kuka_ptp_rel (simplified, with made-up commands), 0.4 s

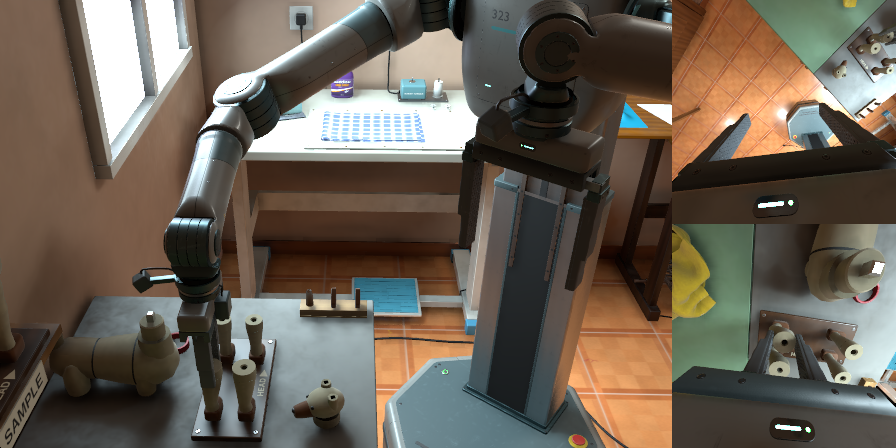R joints 68 24 -84 59 -106 77 88, 735 -212 103, 0 0 -100, -78 -62 0, 39. L joints 102 43 -88 102 -79 98 -119, 597 232 457, 0 0 -100, 0 -100 0, 128. Torso joints 838. Base. Camera 1258 498 920, -66 -54 -52, -64 77 0

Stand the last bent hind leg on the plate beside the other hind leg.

R: PTP_REL {A1 0.01, A2 0.02, A3 -0.02, A4 0.07, A5 0.05, A6 0.16, A7 0.03}
R: GRIP(57.5)
L: PTP_REL {A1 0.01, A2 0.03, A3 0.01, A4 0.08, A5 0.01, A6 -0.01, A7 0.04}
